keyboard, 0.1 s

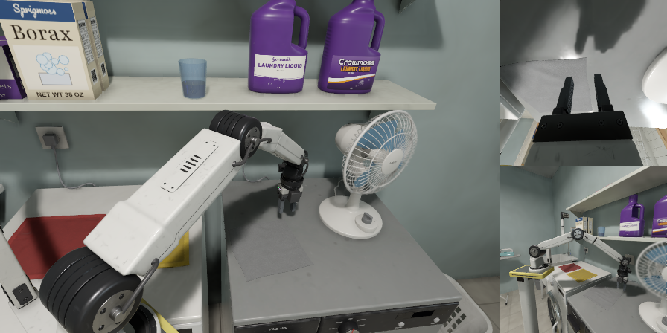R 146 585 714, -2 100 -1, 95 3 32, 32. Camera 643, 2 52 85, 100 -5 0

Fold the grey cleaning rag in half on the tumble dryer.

> f1 w1
